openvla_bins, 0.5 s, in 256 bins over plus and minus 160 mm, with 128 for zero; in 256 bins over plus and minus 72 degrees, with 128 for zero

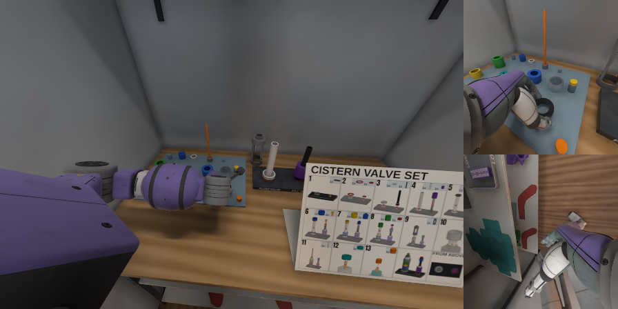R 121 586 321, -75 -30 59, 22 74 64, 96, tips 15 -12 123, 21 106 124, 4 106 125, -13 107 122. L -30 125 619, 36 47 81, 68 46 -57, 31, tips 16 -14 124, 15 -77 125, 7 -43 67, -10 -41 59. Base. Head 35 37. Camera 1337, 0 -79 -61

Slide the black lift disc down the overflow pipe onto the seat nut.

128 128 128 128 128 128 255 128 128 128 128 128 128 128 128 128 128 128 128 183 64 103 128 135 133 45 128 128 128 128 128 128 128 127 127 128 127 128 128 128 128 128 128
